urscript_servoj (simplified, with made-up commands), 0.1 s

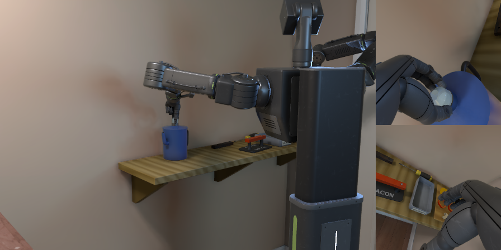R joints -12 125 17 120 94 -48 49, 482 -299 293, 0 0 -100, 100 0 0, 81, tips 13 -10 103, 18 89 104, 3 90 105, -11 90 102, -24 88 86. L joints 106 53 -113 90 82 -44 27, 621 263 175, 3 1 -100, -96 28 -3, 24, tips 11 -20 104, 20 -56 105, 4 -58 105, -9 -36 47, -18 -35 43. Torso joints 744. Base. Camera -1156 837 490, 93 -33 -18, -34 -94 0
right: servoj([-0.2088, 2.1842, 0.3008, 2.0970, 1.6324, -0.8292, 0.8582])
right: rq_move(0)
right: set_thumb([0.013, -0.010, 0.103])
right: set_index([0.018, 0.089, 0.104])
right: set_middle([0.003, 0.090, 0.105])
right: set_ring([-0.011, 0.090, 0.102])
right: set_little([-0.024, 0.088, 0.086])
left: servoj([1.8454, 0.9267, -1.9769, 1.5776, 1.4253, -0.7669, 0.4704])
left: rq_move(178)
left: set_thumb([0.011, -0.020, 0.104])
left: set_index([0.020, -0.056, 0.105])
left: set_middle([0.004, -0.058, 0.105])
left: set_ring([-0.009, -0.036, 0.047])
left: set_little([-0.018, -0.035, 0.043])
set_torso([0.744])
set_base([0.000, 0.000, 0.0000])

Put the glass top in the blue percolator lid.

right: servoj([-0.2082, 2.1839, 0.3002, 2.0984, 1.6311, -0.8291, 0.8595])
left: servoj([1.8320, 0.9224, -1.9738, 1.5566, 1.4549, -0.7663, 0.4436])
left: rq_move(171)
left: set_thumb([0.011, -0.019, 0.104])
left: set_index([0.020, -0.058, 0.105])
left: set_middle([0.004, -0.060, 0.105])
set_base([0.000, 0.000, -0.0001])
